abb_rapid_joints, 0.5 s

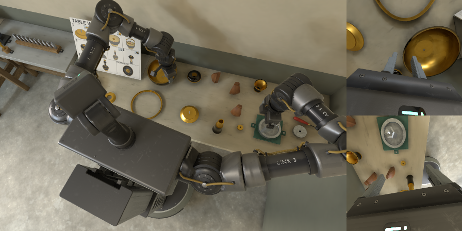R joints 132 58 -135 123 -72 13 -139, 417 -415 232, 0 0 -100, -95 -30 0, 110. L joints 103 9 -124 100 -56 8 141, 504 99 111, 0 0 -100, 62 79 0, 37. Torso joints 743. Base. Camera -14 -215 1098, 30 19 -93, 41 -91 -5
T_ROB_R: MoveAbsJ [131.6,58.5,-134.7,123.0,-72.4,13.0,-139.0], vmax, fine, tool0;
T_ROB_R: g_MoveTo 110.0;
T_ROB_L: MoveAbsJ [103.4,8.7,-124.1,99.6,-56.4,7.8,141.3], vmax, fine, tool0;
T_ROB_L: g_MoveTo 37.5;
Set_torso [743.4];
Set_base [0.0,0.0,0.0];

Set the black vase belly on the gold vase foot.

T_ROB_R: MoveAbsJ [131.6,58.4,-134.7,123.0,-72.4,13.0,-139.0], vmax, fine, tool0;
T_ROB_L: MoveAbsJ [101.9,8.6,-124.6,99.1,-55.9,6.5,140.9], vmax, fine, tool0;
